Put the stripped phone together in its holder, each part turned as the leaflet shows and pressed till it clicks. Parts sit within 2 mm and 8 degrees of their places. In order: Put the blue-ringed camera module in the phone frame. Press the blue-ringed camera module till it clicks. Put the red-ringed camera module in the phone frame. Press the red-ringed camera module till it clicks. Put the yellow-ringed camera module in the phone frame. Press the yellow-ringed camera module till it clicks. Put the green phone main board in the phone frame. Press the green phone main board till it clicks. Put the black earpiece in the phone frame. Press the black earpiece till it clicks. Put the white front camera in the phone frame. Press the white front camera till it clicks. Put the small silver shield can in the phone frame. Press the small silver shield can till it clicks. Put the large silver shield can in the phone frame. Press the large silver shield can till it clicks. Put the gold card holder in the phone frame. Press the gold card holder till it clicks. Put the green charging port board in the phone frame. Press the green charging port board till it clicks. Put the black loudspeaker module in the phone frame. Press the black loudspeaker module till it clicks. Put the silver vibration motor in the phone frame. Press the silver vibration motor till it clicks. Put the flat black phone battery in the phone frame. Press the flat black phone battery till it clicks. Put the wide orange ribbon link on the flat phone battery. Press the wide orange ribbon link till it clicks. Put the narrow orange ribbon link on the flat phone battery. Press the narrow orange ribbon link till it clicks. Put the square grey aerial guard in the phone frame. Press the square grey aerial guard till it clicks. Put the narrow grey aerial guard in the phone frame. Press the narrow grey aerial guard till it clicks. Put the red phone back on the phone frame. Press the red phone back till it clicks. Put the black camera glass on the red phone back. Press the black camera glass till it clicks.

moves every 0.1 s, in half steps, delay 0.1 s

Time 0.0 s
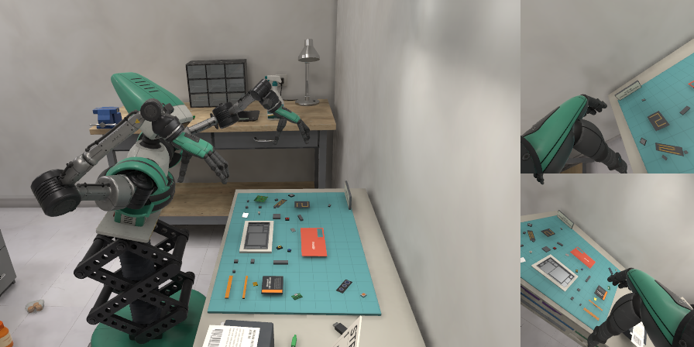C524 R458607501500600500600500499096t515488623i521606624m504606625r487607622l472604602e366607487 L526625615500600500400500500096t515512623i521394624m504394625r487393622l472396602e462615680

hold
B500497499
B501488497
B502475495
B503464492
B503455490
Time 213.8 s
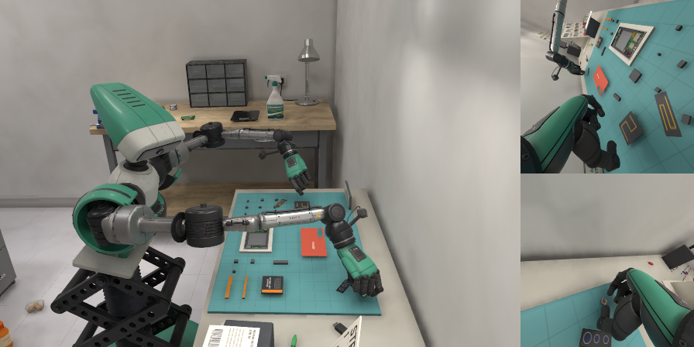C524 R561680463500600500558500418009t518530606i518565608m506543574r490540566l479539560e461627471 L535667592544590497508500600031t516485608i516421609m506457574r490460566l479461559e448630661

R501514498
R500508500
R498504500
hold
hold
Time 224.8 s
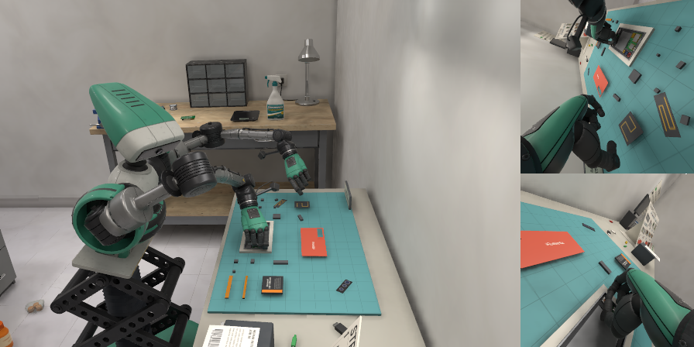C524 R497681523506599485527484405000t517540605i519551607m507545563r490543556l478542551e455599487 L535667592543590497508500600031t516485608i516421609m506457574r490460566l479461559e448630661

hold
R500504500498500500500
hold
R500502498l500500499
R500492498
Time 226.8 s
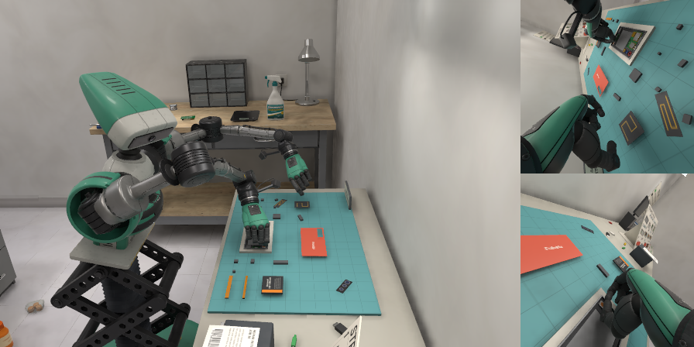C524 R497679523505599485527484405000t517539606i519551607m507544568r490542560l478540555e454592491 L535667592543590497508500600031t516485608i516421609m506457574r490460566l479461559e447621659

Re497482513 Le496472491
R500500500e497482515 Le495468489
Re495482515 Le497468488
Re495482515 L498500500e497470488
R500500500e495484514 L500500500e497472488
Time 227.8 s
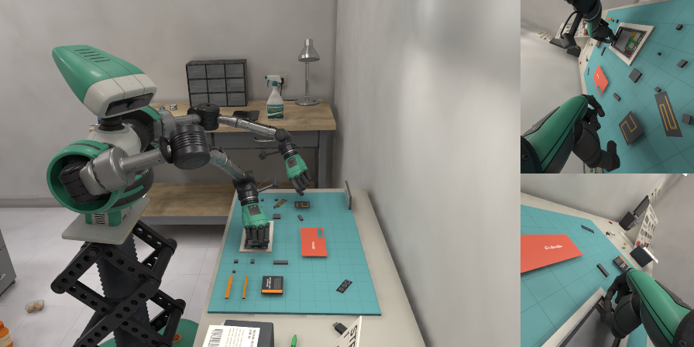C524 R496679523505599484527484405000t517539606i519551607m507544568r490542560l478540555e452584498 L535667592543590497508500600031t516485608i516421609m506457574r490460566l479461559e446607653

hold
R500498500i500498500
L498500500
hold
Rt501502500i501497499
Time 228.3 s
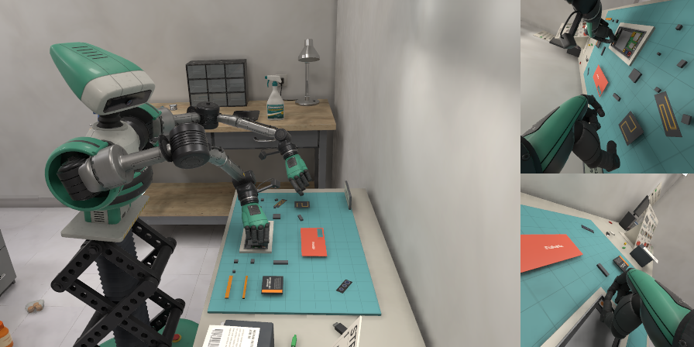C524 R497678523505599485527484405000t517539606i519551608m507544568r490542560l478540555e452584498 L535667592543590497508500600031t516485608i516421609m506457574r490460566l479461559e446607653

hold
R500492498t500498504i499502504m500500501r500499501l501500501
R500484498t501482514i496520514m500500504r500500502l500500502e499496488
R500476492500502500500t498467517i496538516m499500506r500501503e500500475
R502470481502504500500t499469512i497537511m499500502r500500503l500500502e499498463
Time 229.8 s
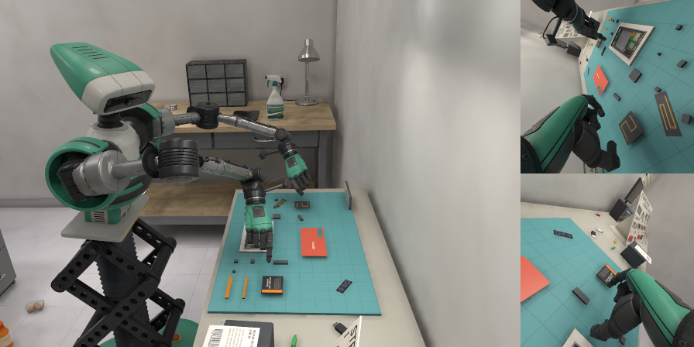C524 R499670502501600492511492401054t515500624i515594625m506544575r490540566l479539560e449584472 L535667592544590497508500600031t516485608i516421609m506457574r490460566l479461559e445606653

R505500453504510499500
R506500455504510499500
R506498455504510501500
R506500455504510501500
R506502455504510499500e488500476
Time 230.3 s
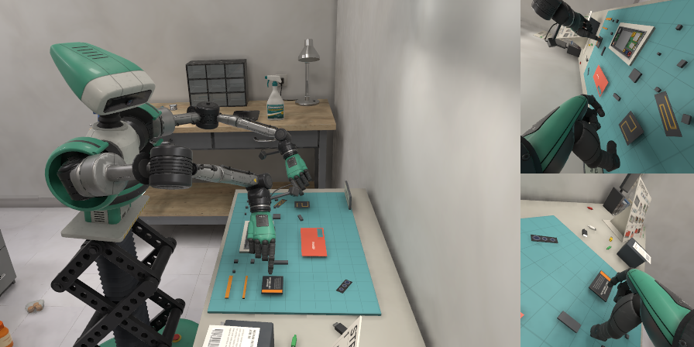C524 R501670489500600496502496400054t515500624i515594625m506544575r490541566l479539560e445585464 L535667592544590497508500600031t516485608i516421609m506457574r490460566l479461559e446606653

R504504456504508499500e489496480
R504504458504508499500e488508474
R503506462504508499500e489524470
R504508472502506500500e491520478
R502512481502504500500
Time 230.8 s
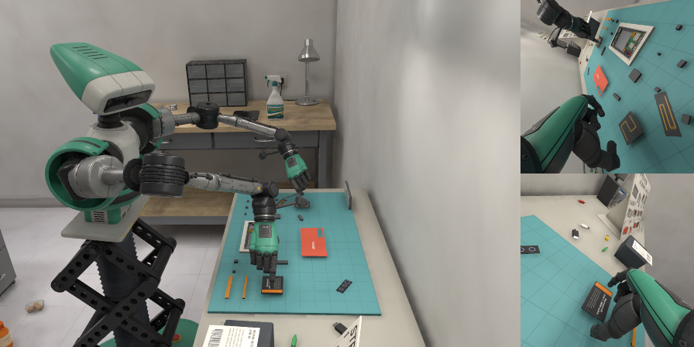C524 R502671478501600500494500400054t515500624i515594625m506544575r490541566l479539560e442588457 L535667592544590497508500600031t516485608i516421609m506457574r490460566l479461559e445606653

R500510490
R501506498500502500500
hold
hold
R498500500
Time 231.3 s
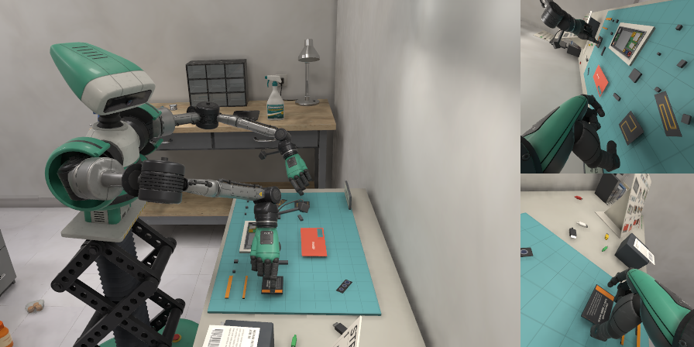C524 R502673477501600500492500400054t515500624i515594625m506544575r490541566l479539560e442589457 L535667592543590497508500600031t516485608i516421609m506457574r490460566l479461559e445606653

hold
hold
R498510499
R495520497
R498520499
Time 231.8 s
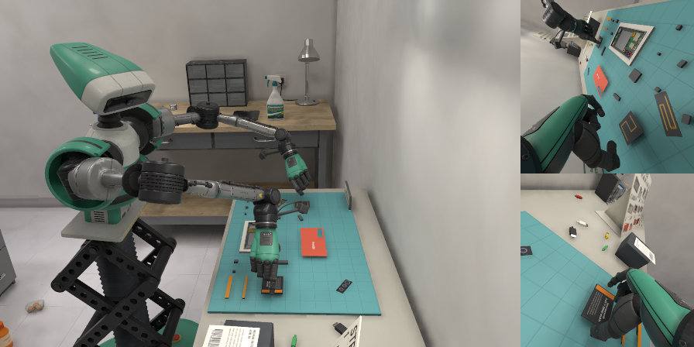C524 R502676476500600500492500400054t515500624i515594625m506544575r490541566l479539560e442590457 L535667592544590497508500600031t516485608i516421609m506457574r490460566l479461559e446606653

R500514500
R500508500
hold
R500502500
hold
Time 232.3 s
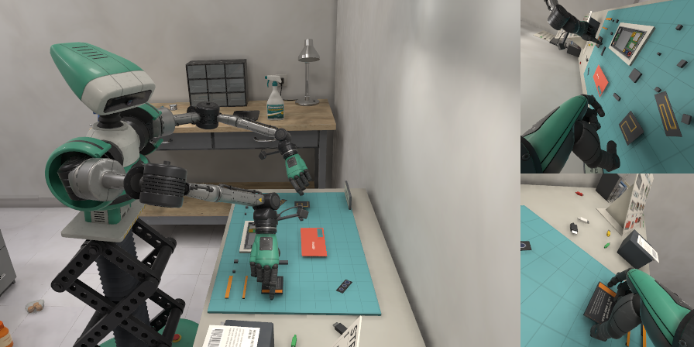C524 R502678476501600500492500400054t515500624i515594625m506544575r490541566l479539560e443592457 L535667592544590497508500600031t516485608i516421609m506457574r490460566l479461559e446606653

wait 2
Rt500504500i500495499
Rt500505498
Rt500505496i500495495
Rt500505493i500496493
Rt500505501i500496501m500500499l500500499
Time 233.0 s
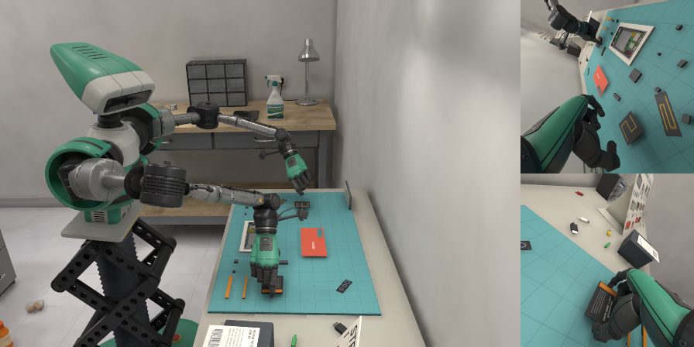C524 R502678476501600500492500400046t516505620i515589621m506544575r490541566l479539560e443592457 L535667592544590497508500600031t516485608i516421609m506457574r490460566l479461559e446606653

Rt500507504i500492504m500500497r500500497l500500498
Rt500510505i501488505l500500497
Ri501488501m500500497r500500497
Rt501512499i501489499m500500497r500500497l501501498
Rt501512499m500500497r500500497l501501498
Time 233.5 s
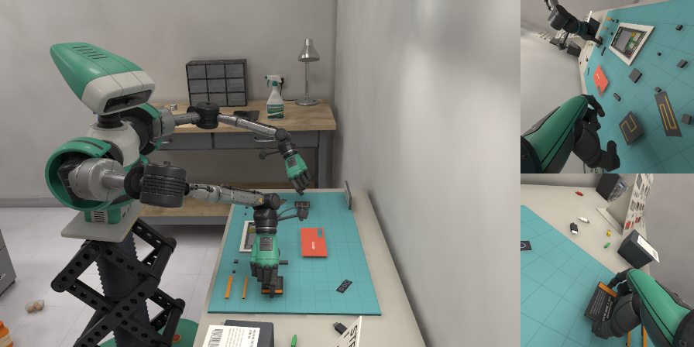C524 R502678476501600500492500400045t515505624i515587625m507544570r490540562l479540556e443592457 L535667592544590497508500600031t516485608i516421609m506457574r490460566l479461559e446606653

Rm500500497r500500497l501501498
Rm500500497r500500497l500500498
hold
R498494500m500500497r500501497l500500498
R498486500
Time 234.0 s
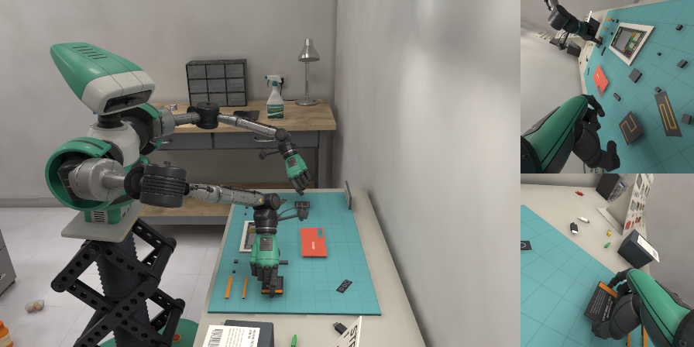C524 R502678476501600500492500400045t516506624i515588624m507544566r490541558l479541553e443592457 L535667592543590497508500600031t516485608i516421609m506457574r490460566l479461559e446606653

R499478504500492500500t500511500m500500497l500501498
R498470511500482500500
R497468521500468500500m500501498r499501499
R493474532498452500500
R491482539498442500500e483490479
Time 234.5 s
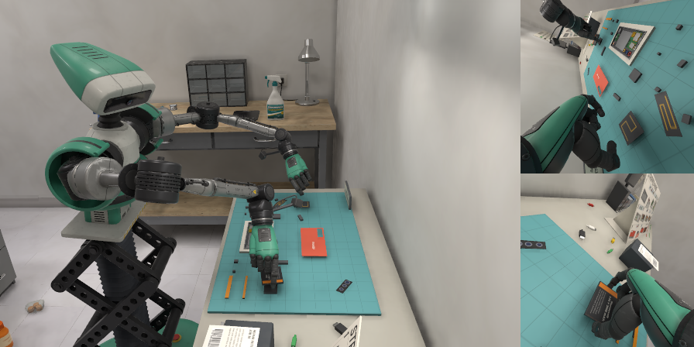C524 R501671481500600500516500401046t516505624i515587624m507545562r490542556l478542551e440587454 L535667592544590497508500600031t516485608i516421609m506457574r490460566l479461559e446606653

R492488543500438500500
R492492543500436500500
R492496543500434500500
R492498543500434500500 L500500500
R492498543502434500500
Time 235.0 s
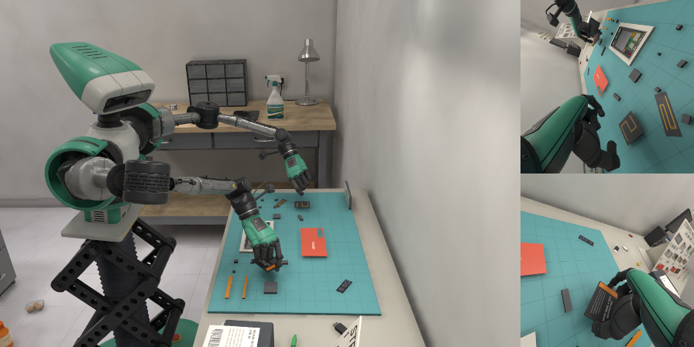C524 R499669493500600499570499428046t515505624i515587624m507545562r490542556l478542551e435586449 L535667592543590497508500600031t516485608i516421609m506457574r490460566l479461559e446606653

R492498545502434500500e477510473
R492500543500436500500
R492500543500436500500
R494498543502434500500
R492500543502434500500e484498485
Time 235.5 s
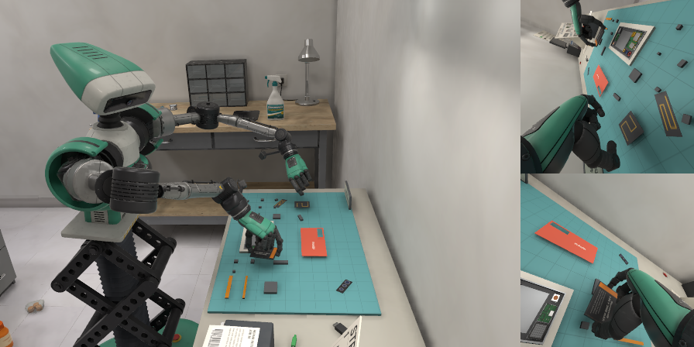C524 R497669505501600499598499483046t515505624i515587624m507545562r490542556l478542551e430587443 L535667592543590497508500600031t516485608i516421609m506457574r490460566l479461559e446607653

R492500543500434500500e487506487
R492498545500434500500e491512490
R492500543502436501500e497508497
R494500543502436501500e503496503
R494498543502434501500e508498508
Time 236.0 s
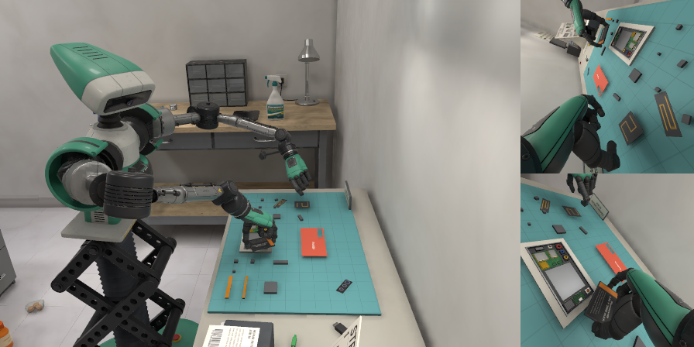C524 R495669517501600499590500543046t515505624i515587624m507545562r490542556l478542551e429588441 L535667592543590497508500600031t516485608i516421609m506457574r490460566l479461559e446607653

R492498545500434502500e512506509
R492502545500434500500
R494502545502434500500
R494502543502434501500
R494504543502438501500
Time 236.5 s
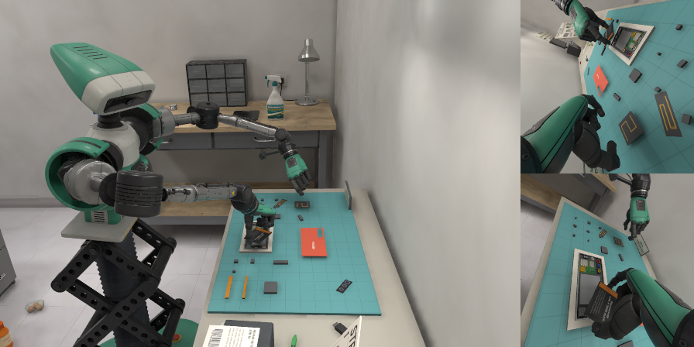C524 R493670529501600499548500588046t515505624i515587624m507545562r490542556l478542551e434592446 L535667592544590497508500600031t516485608i516421609m506457574r490460566l479461559e446607653

R493508539502442501500
R493510532500450500500
R496514526500462500500
R498516517500476500500
R499514506
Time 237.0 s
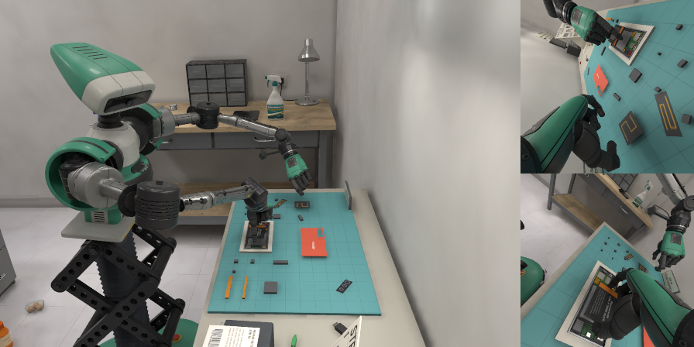C524 R492673537500600499509500600046t515505624i515587624m507545562r490542556l478542551e440601452 L535667592544590497508500600031t516485608i516421609m506457574r490460566l479461559e446607653

R500508502e503500503
Re503496503
R500500500
R500500500500498500500
hold
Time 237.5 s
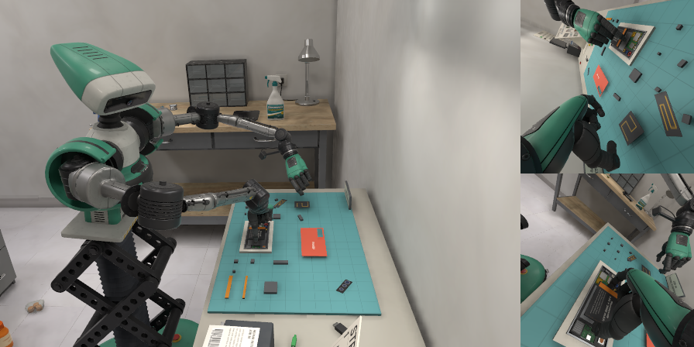C524 R492675537501600499508500600046t515505624i515587624m507545562r490542556l478542551e441602453 L535667592544590497508500600031t516485608i516421609m506457574r490460566l479461559e446607653

hold
hold
R500500500500500498500
R501506498
R501508498500502498500
R500508500
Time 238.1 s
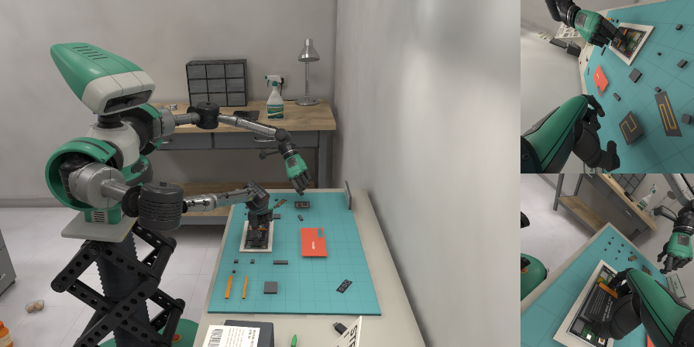C524 R492676537502600499508501600046t515505624i515587624m507545562r490542556l478542551e441602453 L535667592544590497508500600031t516485608i516421609m506457574r490460566l479461559e446607653

R500506500
R498506500
R498504500
hold
hold
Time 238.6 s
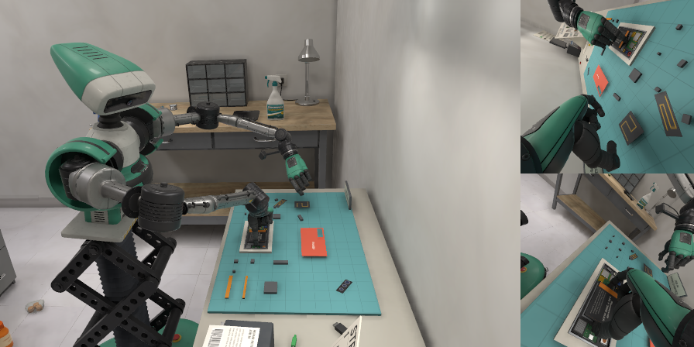C524 R492677537502600499509501600046t515505624i515587624m507545562r490542556l478542551e441603453 L535667592544590497508500600031t516485608i516421609m506457574r490460566l479461559e446607653

hold
R500502498500498502500
R500504498501498504500
R500498500500500500500
hold
R500500500500500500500
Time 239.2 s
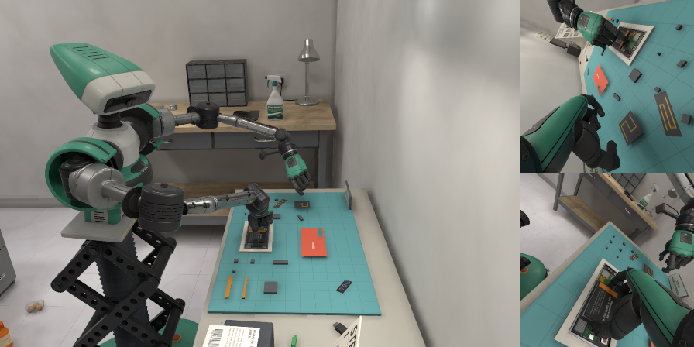C524 R492677537501600499508501600046t515505624i515587624m507545562r490542556l478542551e441603453 L535667592544590497508500600031t516485608i516421609m506457574r490460566l479461559e446607653

hold
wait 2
Rt500509500i501491500r500501500
R500500500500500502500t500504500i500496500
Rt500500501i500500501r500499500
Rt501499501i500501502r500499500
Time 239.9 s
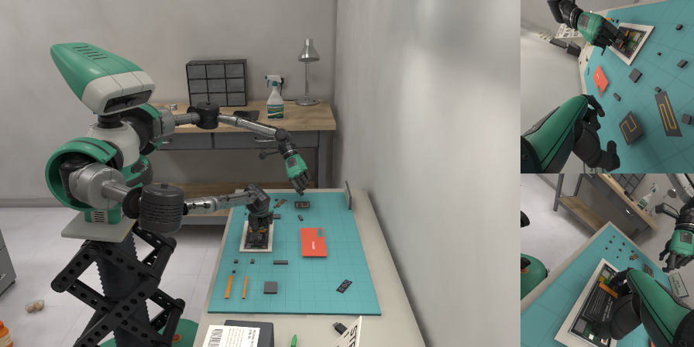C524 R492677537500600499508501600047t515505624i515588624m507545562r490542556l478542551e441603453 L535667592544590497508500600031t516485608i516421609m506457574r490460566l479461559e446607653

Rt501498500i500502501
Rt500498500i500502501
hold
Ri500502500
Ri500503500
hold
Ri500503500
hold
Ri500503500
R500500500i500504499
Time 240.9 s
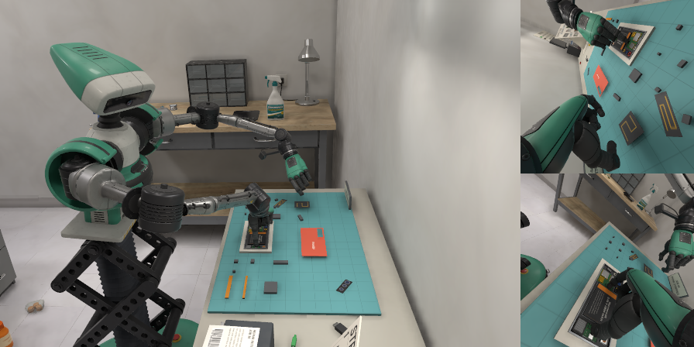C524 R492677537500600500508500600050t515502624i515590626m507545562r490542556l478542551e441603453 L535667592544590497508500600031t516485608i516421609m506457574r490460566l479461559e446607653

R500498500
hold
Rm500500501r500500501l500500501
R498498500i500499500m500499506r500500503
Rt500499500m500500507r500499503l501498505
Rm500500506r500499507l500499503
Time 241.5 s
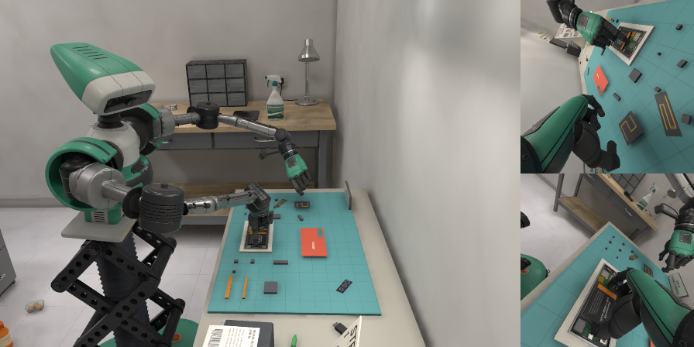C524 R492677537500600500508500600051t515502624i515593625m507544566r490541558l478541552e441603453 L535667592544590497508500600031t516485608i516421609m506457574r490460566l479461559e446607653

Rm500500506l501497504
Rt500502499i500494495m500499505r500500505l500499504
R500502500t500507494i500489487
R500504500t500511486i501487483
R500504500t500511484i501491488
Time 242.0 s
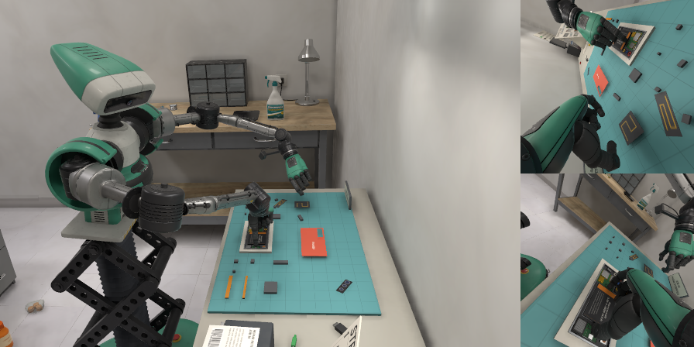C524 R492677537500600499508501600040t516507621i515582616m507543574r490540566l478539559e441603453 L535667592544590497508500600031t516485608i516421609m506457574r490460566l479461559e446607653

R500504500t500504491i501497495l501500501
R500504502t500504494i500499499
R500504502t499501500i500497499l501500500
R500504500t500500499i500499500
R500506500501500498500t501502499
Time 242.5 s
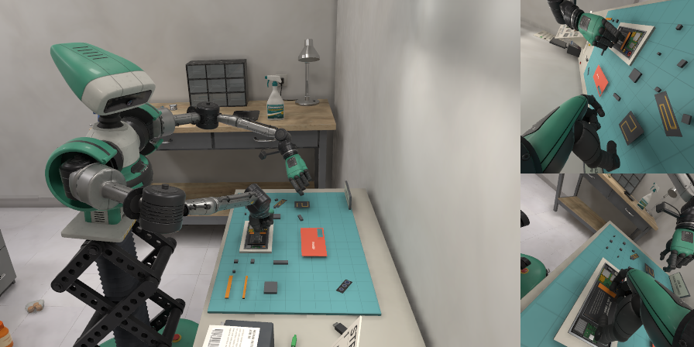C524 R492678537500600499508501600028t515516608i516575607m507543574r490540566l479539560e441604454 L535667592544590497508500600031t516485608i516421609m506457574r490460566l479461559e446607653

R500506500
R500504500i500501500
R500504500
R500504500
R500504500
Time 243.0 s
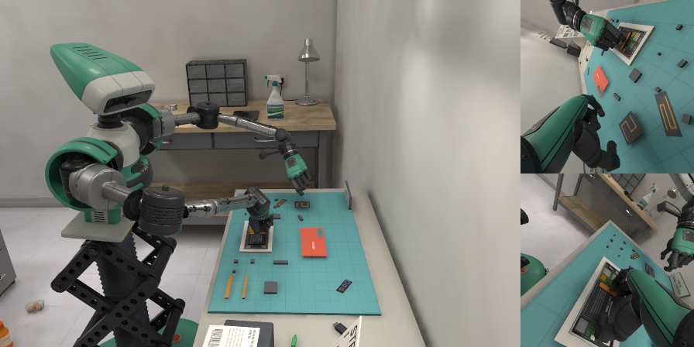C524 R492680537501600500508500600026t517518607i516576607m507543574r490540566l479539559e441605453 L535667592544590497508500600031t516485608i516421609m506457574r490460566l479461559e446607653

R500504500
R500506500
R500510500
R498512499
R498516499t499500500
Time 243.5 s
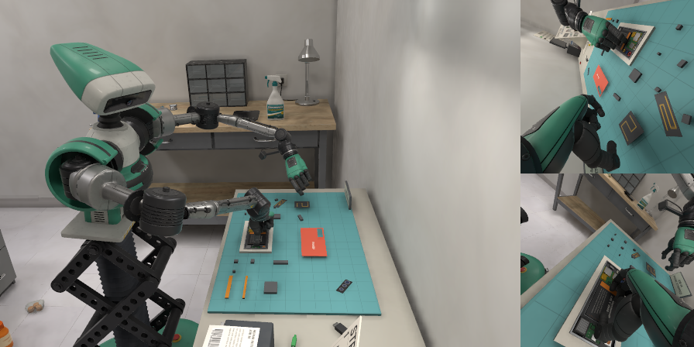C524 R493681537501600500508500600026t517518606i517576607m507543574r490540566l479539559e441606454 L535667592544590497508500600031t516485608i516421609m506457574r490460566l479461559e446607653

R498520499t499499500
R498524499
R497526497i499500502
R502502500500500500500
R502500500500500502500
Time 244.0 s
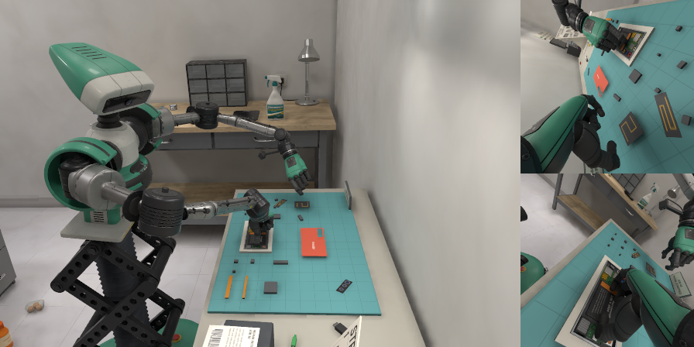C524 R492681537502600500508500600026t516519606i516576607m507543574r490540566l479539559e441606454 L534667592544590497508500600031t516485608i516421609m506457574r490460566l479461559e446607653

hold
hold
Ri499502501
hold
hold
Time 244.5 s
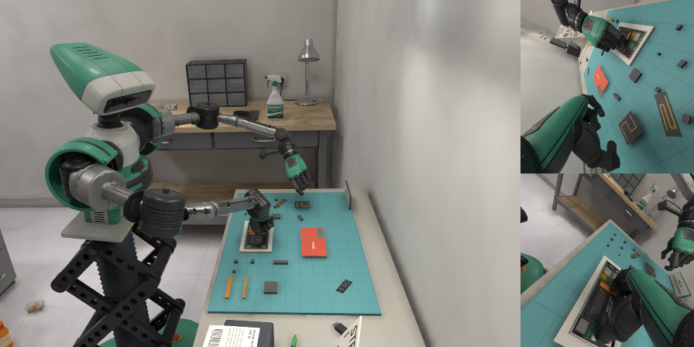C524 R493681537501600501508499600027t516518606i516576608m507543574r490540566l479539559e441606453 L535667592544590497508500600031t516485608i516421609m506457574r490460566l479461559e446607653

R498494500
R498482500
R498482500
R498490499i500499499
hold
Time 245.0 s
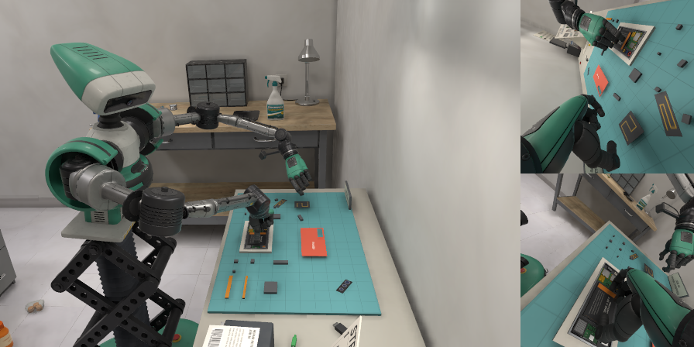C524 R492678537501600500508500600027t516518606i516577608m507543574r490540566l479539559e441605453 L535667592544590497508500600031t516485608i516421609m506457574r490460566l479461559e446607653

hold
R497486488500508500500t500501500i500499500
R491476469500520500500t501506500i501493500
R484476440498536500500t502512500i502488500e457462449
R474484418498552500500t501503500i500499499e437456435
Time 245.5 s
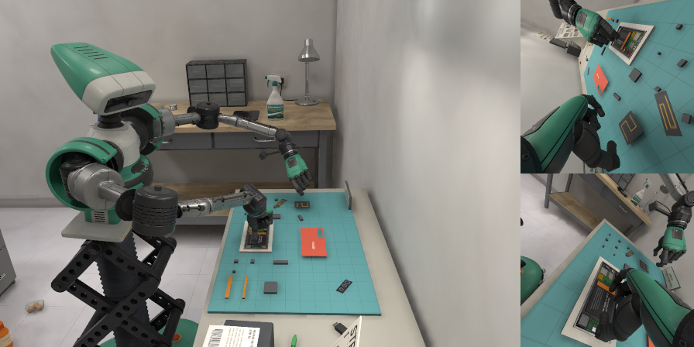C524 R491675530501600500523500597018t516523606i517569608m507543574r490540566l479539559e435600446 L535667592543590496508500600031t516485608i516421609m506457574r490460566l479461559e446607653

R472492406500562500500t500502499i500499499m500500498r500500499l500500499e422464430
R468498401500566502500t500497500i500497500m499500500r500500501l500500501e413476434
R468498401500566502500t500502500i500496501m500500501r500500501l500500501
R468498401500566500500t501503501i501496501
R470500400498566500500t500504500i500498500
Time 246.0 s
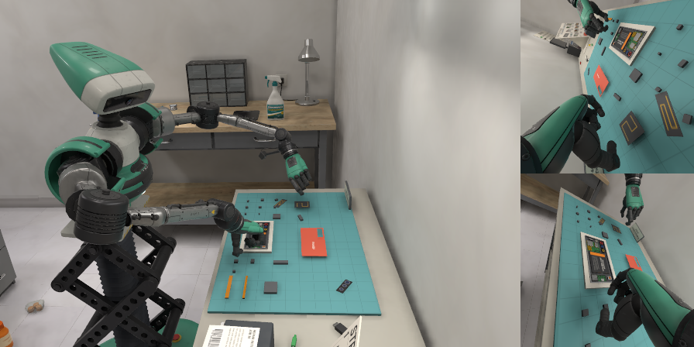C524 R482673504501600500574499567013t517526607i517566608m506543574r490540566l479539560e411596429 L535667592544590497508500600031t516485608i516421609m506457574r490460566l479461559e446606653

R470500400499566502500t500504500
R472502398499568502500t500500499i500498499r500500499l500500499
R472502398499568502500t501502498i501496498m500500498r500500498l500500498
R472504406499562502500t500499500i500499500m499500500r500499500l500500499
R476508415499554502500t500502500i500499500m500500499r500500499
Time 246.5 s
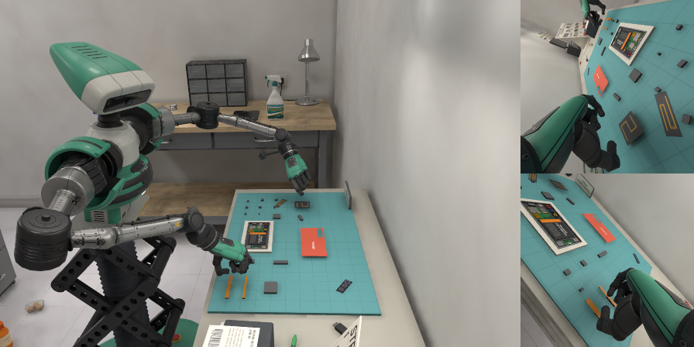C524 R474673477500600501599500512008t518529605i518562607m506543573r490540565l479539559e385603422 L535667592544590496508500600031t516485608i516421609m506457574r490460566l479461559e446606653

R482512432497542503500t500501501i500502501m500500501r500500501l500500501
R487516454496530501500
R492516475498516500500
R495514489
R499508496
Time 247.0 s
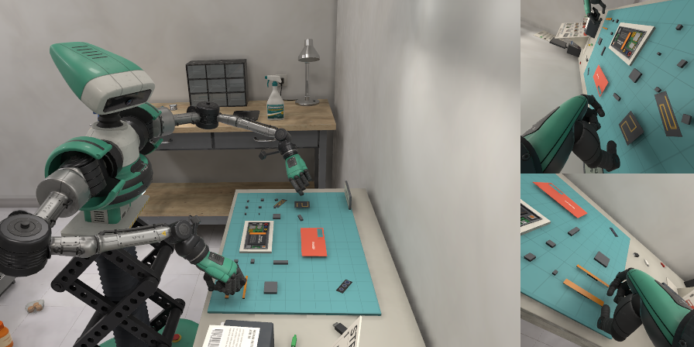C524 R471677466500600500599500488008t518530606i518564608m506543574r490540566l478539560e379604422 L535667592544590497508500600031t516485608i516421609m506457574r490460566l479461559e446606653

hold
hold
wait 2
R501508498500502500500
R501518496
R501518498
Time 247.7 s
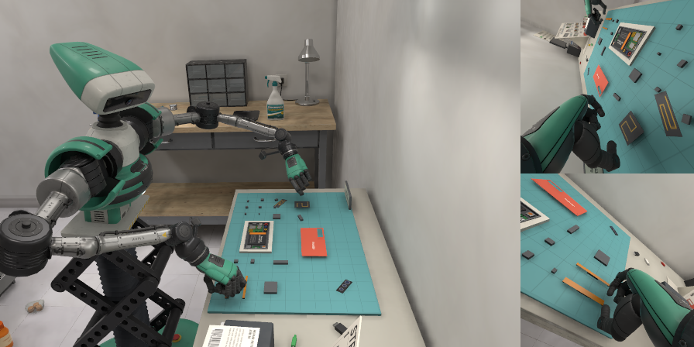C524 R471679466500600500599500488008t518530606i518564608m506543574r490540566l478539560e380604422 L535667592544590497508500600031t516485608i516421609m506457574r490460566l479461559e446606653

R500514500
R500508500
R500504500
hold
hold
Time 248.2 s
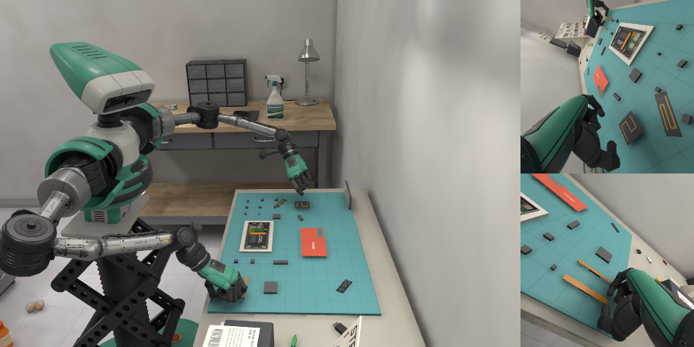C524 R471682466500600500599500488008t518530606i518564608m506543574r490540566l478539560e381604422 L535667592544590497508500600031t516485608i516421609m506457574r490460566l479461559e446606653

hold
Rt500505500i500495500
hold
Ri500495500
Ri501495500
Rt500501500i501495500
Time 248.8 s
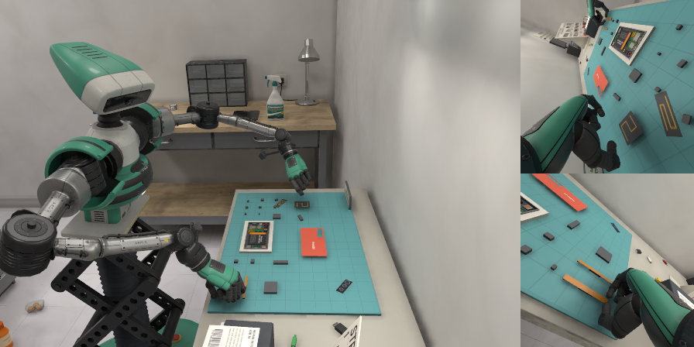C524 R471682466500600500599500488000t518535606i518558608m506543574r490540566l478539560e381604422 L535667592544590497508500600031t516485608i516421609m506457574r490460566l479461559e446606653

Rt500501500i501495500
Rt500499500i500499500
Rt500501498i500498498m500500499r500500499l501500499
Rt500503497i500497497m500500497r500500497l501500497
hold
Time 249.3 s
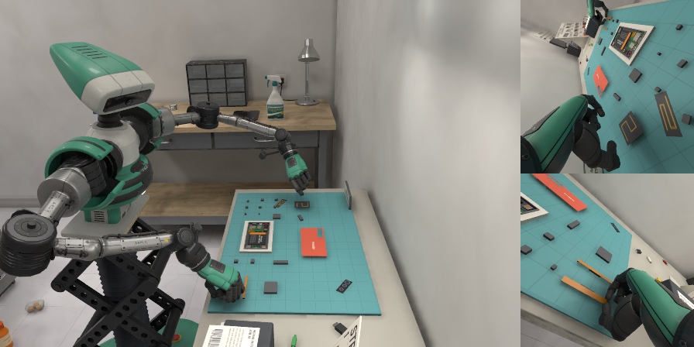C524 R471682466500600500599500488000t517535606i519555608m506543573r490540565l479539558e381604422 L535667592544590497508500600031t516485608i516421609m506457574r490460566l479461559e446606653

Rt501504498i501496498m500500497r500500497l501500497
Rm500500497r500500497l501500497
Rm500500497r500500497
Rm500500497r500500497l500501498
hold
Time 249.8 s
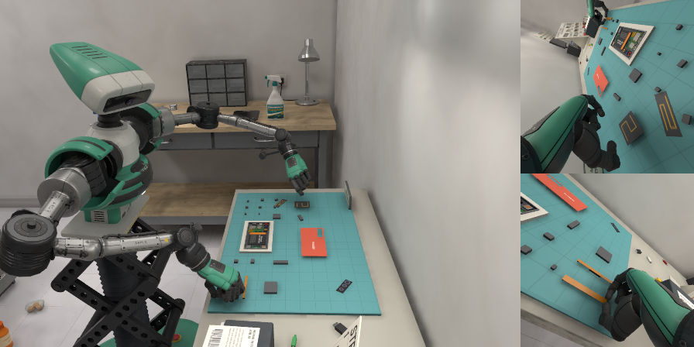C524 R471682466500600500599500488000t518535606i519555608m506543568r490540560l479540554e381604422 L535667592544590497508500600031t516485608i516421609m506457574r490460566l479461559e446606653

R500496500m500500497r500501498l500501499
R500490500
R501478504
R502466510m500501499r499501499l500501499
R511462528
R519466553
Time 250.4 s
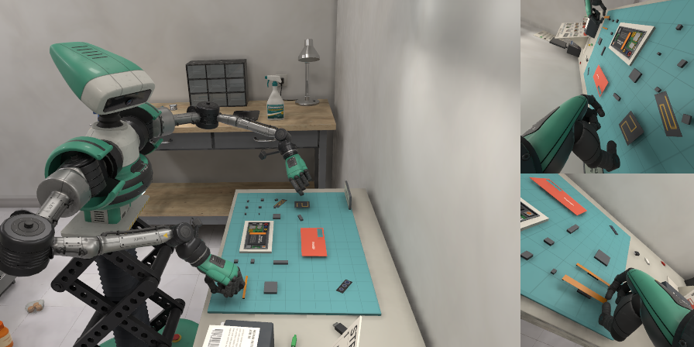C524 R472676467500600500599500487000t518535606i519555608m507544565r490541558l479541553e382603422 L535667592544590497508500600031t516485608i516421609m506457574r490460566l479461559e446606653

R528476574
R532488583498502500500
R533494587e608476522
R531498589
R531498587
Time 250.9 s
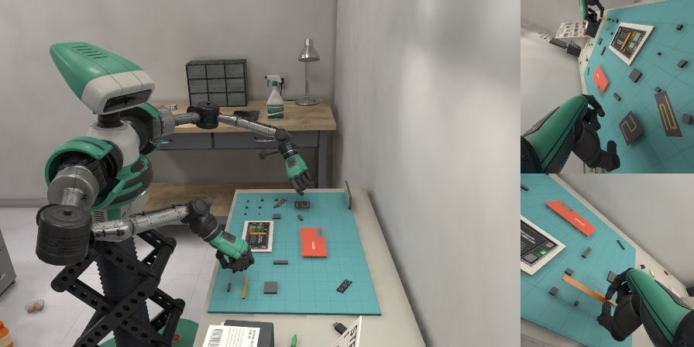C524 R480672488500600499599500487000t518535606i519555608m507544565r490541558l478541552e408598427 L535667592543590497508500600031t516485608i516421609m506457574r490460566l479461559e446607653

R531498589
R531500589
R531500589e585496562
R530504583e575494564
R526508576e565500565
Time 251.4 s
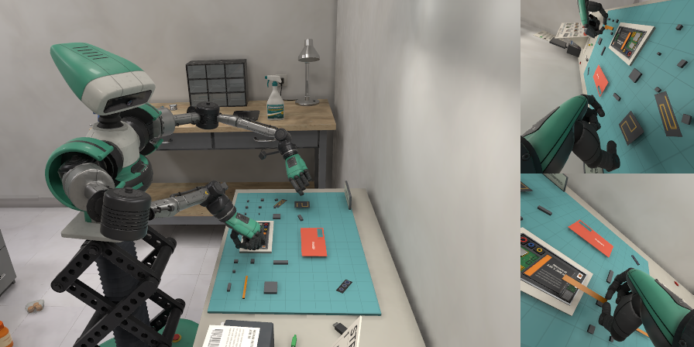C524 R489672513499600499599501487000t518535606i519555608m507544565r490541558l478541552e432597443 L535667592544590497508500600031t516485608i516421609m506457574r490460566l479461559e446606653

R521514561
R514520542
R509520522
R504516507
R500508502
